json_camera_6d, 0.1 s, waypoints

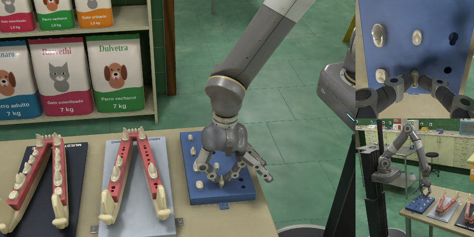R 115 150 1067, 1 81 58, 100 -6 7, 8, tips 0 -16 176, 30 117 164, 0 15 178, -30 118 162. Base. Camera 1754, -2 -81 -59
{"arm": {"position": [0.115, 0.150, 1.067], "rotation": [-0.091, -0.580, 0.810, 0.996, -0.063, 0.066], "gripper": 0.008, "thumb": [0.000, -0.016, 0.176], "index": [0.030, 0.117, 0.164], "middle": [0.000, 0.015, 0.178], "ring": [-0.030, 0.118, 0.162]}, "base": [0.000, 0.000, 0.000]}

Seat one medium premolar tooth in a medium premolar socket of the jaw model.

{"arm": {"position": [0.113, 0.140, 1.060], "rotation": [-0.094, -0.579, 0.810, 0.995, -0.067, 0.068], "gripper": 0.000, "thumb": [0.000, -0.010, 0.174], "index": [0.030, 0.115, 0.166], "middle": [0.000, 0.007, 0.176], "ring": [-0.030, 0.112, 0.167]}, "base": [0.000, 0.000, 0.000]}
